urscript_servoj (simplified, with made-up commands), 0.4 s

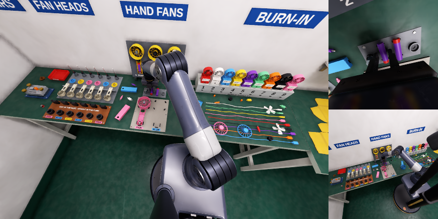R joints -32 68 53 0 59 33, 567 321 27, 0 0 -100, 0 -100 0, 29. Torso joints 535. Base. Camera 7 162 743, 49 6 -87, 11 -99 0
servoj([-0.5652, 1.1919, 0.9268, -0.0025, 1.0220, 0.5672])
rq_move(188)
set_torso([0.535])
set_base([0.000, 0.000, 0.0000])

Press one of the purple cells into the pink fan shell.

servoj([-0.5648, 1.2030, 0.9260, -0.0027, 1.0109, 0.5669])
set_base([0.000, 0.000, -0.0001])
